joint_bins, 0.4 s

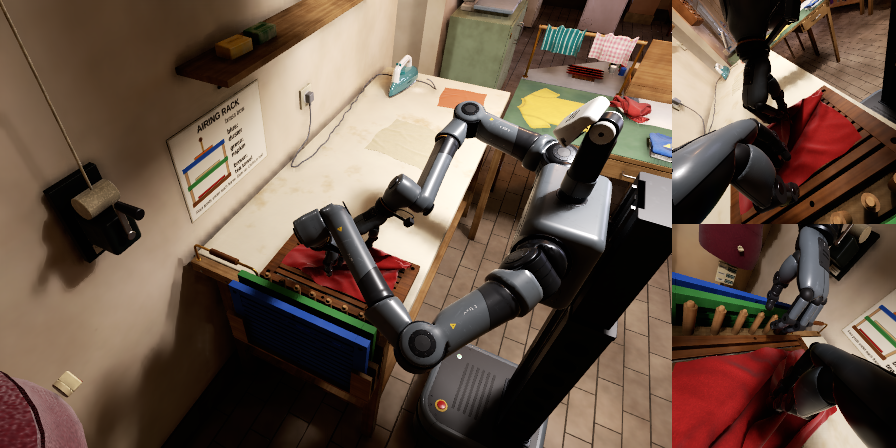R joints 90 39 -90 113 54 -54 70, 512 126 956, -1 0 -100, 78 62 -1, 0, tips 15 38 125, 24 50 125, 6 50 125, -13 47 121. L joints 42 68 -26 102 104 -89 -49, 542 261 991, -2 13 -99, -4 99 13, 30, tips 17 -23 124, 26 -70 125, 6 -70 124, -15 -71 121. Torso joints 629. Base. Camera 169 935 1885, 35 -64 -69, -88 -48 0

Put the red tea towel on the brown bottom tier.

131 115 127 124 122 110 158 0 128 128 128 128 128 128 128 128 128 128 128 128 153 105 114 88 116 119 115 81 128 128 128 128 128 128 128 128 128 128 128 128 128 128 128 128
